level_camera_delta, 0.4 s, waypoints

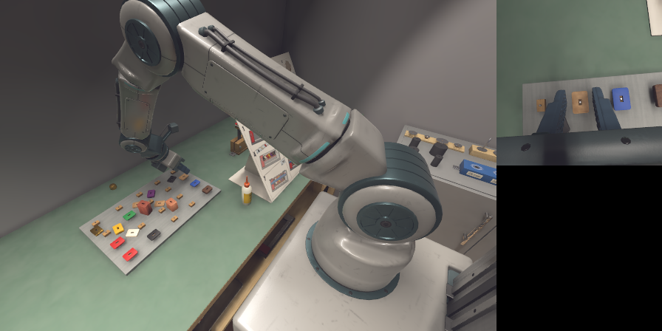R -227 502 610, 31 85 44, 82 0 -57, 31. Base. Camera 562, 1 62 78, 100 -1 0

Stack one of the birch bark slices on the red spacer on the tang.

R499525500 B500500500
